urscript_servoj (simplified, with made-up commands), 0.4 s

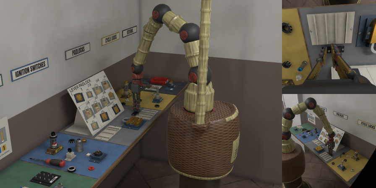R joints 23 20 37 97 0 26 -25, 495 -199 29, -1 0 -100, -2 100 0, 16. Torso joints 256. Base. Camera -412 1736 892, 39 -86 -34, -91 -41 0
servoj([0.4064, 0.3496, 0.6489, 1.6950, -0.0017, 0.4523, -0.4287])
rq_move(225)
set_torso([0.256])
set_base([0.000, 0.000, 0.0000])

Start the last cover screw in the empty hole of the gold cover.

servoj([0.4061, 0.3500, 0.6483, 1.6944, -0.0013, 0.4535, -0.4286])
rq_move(242)
